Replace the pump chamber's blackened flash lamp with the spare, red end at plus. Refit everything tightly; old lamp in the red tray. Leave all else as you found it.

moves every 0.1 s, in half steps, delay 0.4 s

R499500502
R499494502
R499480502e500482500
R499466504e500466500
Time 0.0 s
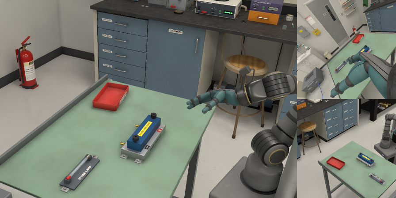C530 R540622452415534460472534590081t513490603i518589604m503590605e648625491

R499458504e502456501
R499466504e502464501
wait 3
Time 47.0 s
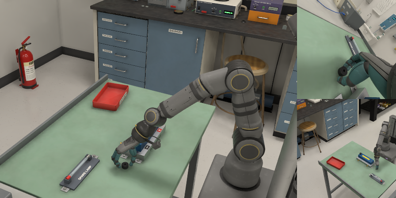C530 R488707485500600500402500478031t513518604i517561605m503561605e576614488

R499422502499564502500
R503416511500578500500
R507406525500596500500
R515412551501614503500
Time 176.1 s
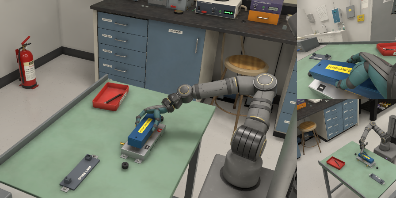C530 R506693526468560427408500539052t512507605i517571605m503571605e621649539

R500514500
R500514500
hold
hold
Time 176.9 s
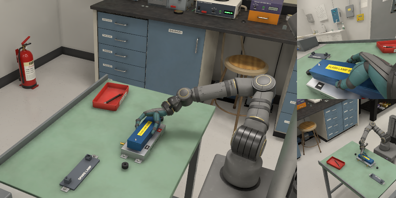C530 R506696526468559426408500540052t512507605i517571605m503571605e620651540

Rt500499500i500501500m500501500
Rt500499500i500502500m500502500
Rt500499500i500502500m500502500
Rt500498500i500502500m500503500
Rt500493499i500507500m500507500
Rt501493500i500507500m500507500
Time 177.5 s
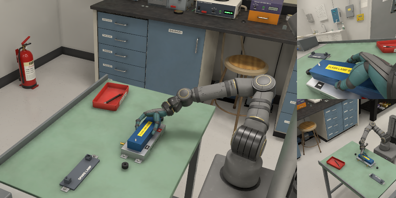C530 R506697526468559426408500540056t512504605i517573605m503573605e620651540

Rt501496500i500504500m500504500
hold
Rt500501500
Rt500501500
R499492502
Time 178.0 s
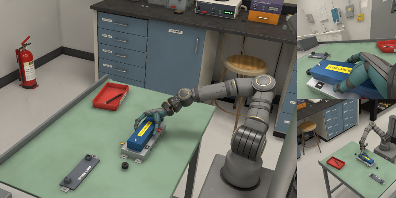C530 R506697526468559426408500540068t512499604i517579606m503579605e620651540

R499476502
R501454504503498499500t500505500i500497500m501496500
R505436516507494498500t500510500i500491500m501490500
R514432536520486496500t500512500i500489500m500488500
R530448571538474493500t500512500i500490500m500488500
R541468600553462492500t500511500i500490500m500489500e487490500
R550484619562456491500t500505500i500497500m500498500e480500508
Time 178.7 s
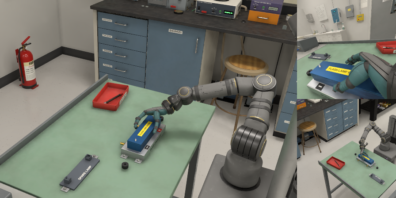C530 R506694526468560426408500540068t513499604i517579606m503580605e620649539

R552494624566452490500t500498500i500499500m500499500e475504513
R552500620569452489500t500502500i501496500m500498500
R547510608568454490500t501509499i500491499m500495499
R539528588565456494500t500501500i500498500m500499500
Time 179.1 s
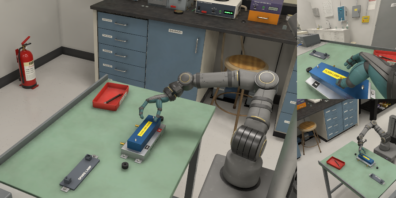C530 R510686535478572434404497529040t513513605i517566606m503565605e620645537

R530544564560458496500t500503500i500497500m500498500
R519556540552464502500t500499500i500502500m500500501
R512556523541470503500m500499500
R506548508530478503500
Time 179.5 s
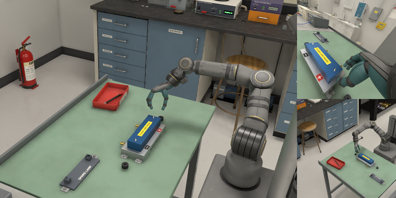C530 R519686555496592462400496502033t513517605i518561606m504562605e616645539

R501534503520486502500
R499520497
R500510500506496502500
hold
